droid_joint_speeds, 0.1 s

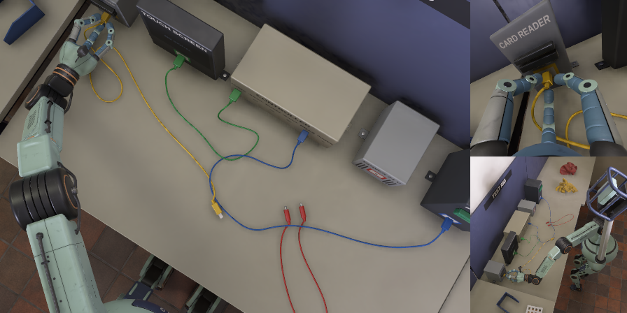R joints -52 78 56 59 -58 107, 605 528 54, 98 8 -17, -9 -58 -81, 23, tips 0 -20 147, 17 10 147, -16 10 146. Torso joints 290. Base. Camera 391 -10 1184, 10 6 -99, 54 -84 0

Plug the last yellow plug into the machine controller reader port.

[0.01, -0.30, 0.65, -0.19, -0.18, 0.36, 0.84, 0.000, 0.000, 0.000, 0.000, 0.000, 0.000, 0.000, 0.000, 0.000, 0.000, 0.000, 0.000, 0.00]
